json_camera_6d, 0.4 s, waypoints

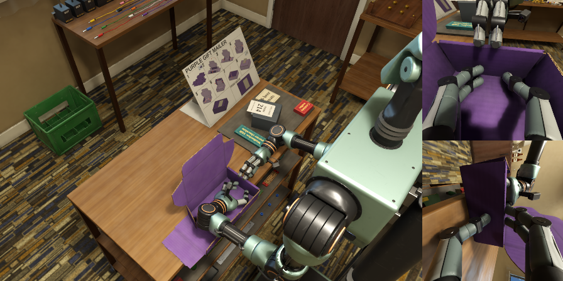R 129 147 1359, -64 72 -27, -16 -47 -87, 23, tips 0 -12 141, 12 28 147, -12 28 148. L 113 193 1355, 54 -28 79, 80 46 -38, 33, tips 0 26 146, 12 -24 148, -12 -23 147. Base. Camera 2010, 0 -64 -77
{"right": {"position": [0.129, 0.147, 1.359], "rotation": [0.751, 0.515, -0.414, -0.160, -0.467, -0.870], "gripper": 0.023, "thumb": [0.000, -0.012, 0.141], "index": [0.012, 0.028, 0.147], "middle": [-0.012, 0.028, 0.148]}, "left": {"position": [0.113, 0.193, 1.355], "rotation": [0.257, -0.842, -0.475, 0.803, 0.459, -0.381], "gripper": 0.033, "thumb": [0.000, 0.026, 0.146], "index": [0.012, -0.024, 0.148], "middle": [-0.012, -0.023, 0.147]}, "base": [0.000, 0.000, 0.000]}

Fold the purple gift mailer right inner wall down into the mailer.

{"right": {"position": [0.125, 0.158, 1.363], "rotation": [0.751, 0.508, -0.422, -0.173, -0.465, -0.868], "gripper": 0.009, "thumb": [0.000, -0.019, 0.144], "index": [0.012, 0.019, 0.146], "middle": [-0.012, 0.016, 0.146]}, "left": {"position": [0.113, 0.190, 1.356], "rotation": [0.258, -0.839, -0.479, 0.796, 0.466, -0.387], "gripper": 0.030, "thumb": [0.000, 0.025, 0.145], "index": [0.012, -0.022, 0.147], "middle": [-0.012, -0.024, 0.147]}, "base": [0.000, 0.000, 0.000]}
